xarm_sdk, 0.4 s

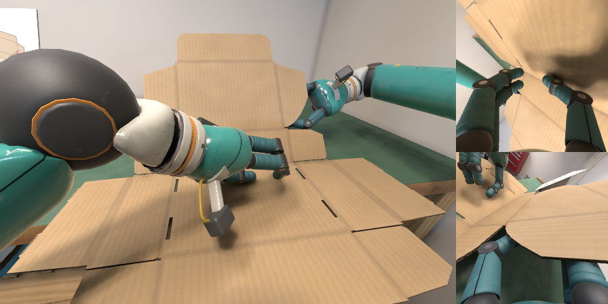R 559 -195 927, -7 96 -27, 73 23 64, 15, tips 0 -17 146, 12 15 147, -12 15 147. L 415 -107 883, 40 -72 -57, 41 69 -59, 30, tips 0 26 146, 12 -22 146, -12 -22 147. Base. Head -9 30. Camera 197 -15 1051, 85 -14 -50, -16 -99 0
right.set_servo_cartesian([559.3, -195.2, 927.5, 112.6, -46.3, 167.7])
right.set_gripper_position(99)
right.move_thumb(0.0, -16.5, 145.8)
right.move_index(11.5, 15.5, 146.8)
right.move_middle(-11.5, 14.9, 146.7)
left.set_servo_cartesian([415.1, -106.6, 882.8, -133.8, 35.0, -179.9])
left.set_gripper_position(204)
left.move_thumb(0.0, 25.9, 146.0)
left.move_index(11.5, -21.5, 146.2)
left.move_middle(-11.5, -21.6, 146.6)
base.move(0.0, 0.0, 0.0)
head.move(-9.5, 29.9)

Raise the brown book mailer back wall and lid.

right.set_servo_cartesian([579.8, -193.9, 920.1, 112.6, -51.1, 161.5])
right.set_gripper_position(97)
right.move_thumb(0.0, -16.6, 145.9)
right.move_index(11.5, 14.6, 146.9)
right.move_middle(-11.5, 15.2, 146.2)
left.set_servo_cartesian([364.0, -80.3, 915.7, -123.0, 26.5, -170.1])
left.set_gripper_position(199)
left.move_thumb(0.0, 24.3, 145.9)
left.move_index(11.5, -21.6, 146.2)
left.move_middle(-11.5, -21.9, 146.7)
head.move(-9.3, 29.8)
